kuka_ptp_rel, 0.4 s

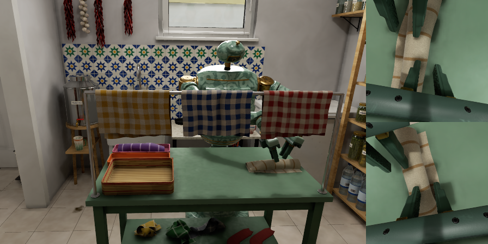R joints 81 -13 -71 47 101 -91 -8, 542 158 68, 0 37 -93, 100 0 -1, 26. L joints 70 53 -67 100 118 -94 -21, 493 222 61, -1 -37 -93, -100 0 1, 25. Torso joints 300. Base. Camera 1637 -348 596, -95 5 -30, 5 100 2

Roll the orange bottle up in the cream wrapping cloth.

R: PTP_REL {A1 0.52, A2 1.14, A3 -0.14, A4 2.73, A5 -0.72, A6 -0.10, A7 1.99}
R: GRIP(35.3)
L: PTP_REL {A1 0.41, A2 -1.15, A3 0.01, A4 -2.11, A5 0.24, A6 -0.49, A7 -0.77}
